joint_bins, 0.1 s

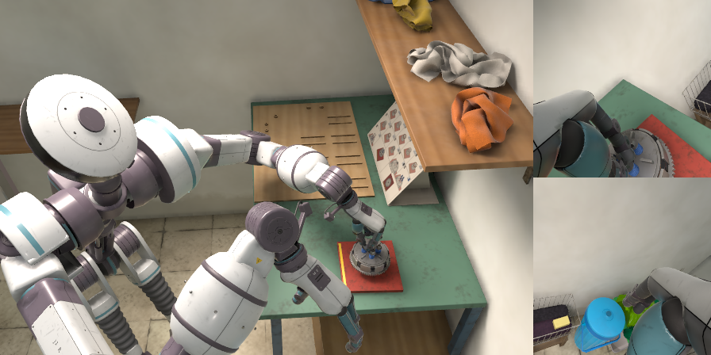R joints 108 14 -58 105 52 -114 70, 686 100 458, 0 1 -100, 100 0 0, 119, tips 21 -14 152, 30 130 154, 6 130 155. L joints 4 53 26 126 37 -83 41, 526 554 127, 0 0 -100, -88 -47 0, 0, tips 14 -49 153, 33 -66 155, 9 -55 87. Torso joints 474. Base. Camera 959 -336 1351, -50 52 -69, 75 66 -4

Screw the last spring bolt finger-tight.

128 128 128 128 128 128 128 255 128 128 128 128 128 128 128 128 128 128 128 128 128 128 128 128 0 124 133 129 131 123 129 128 128 128 128 128 128 128
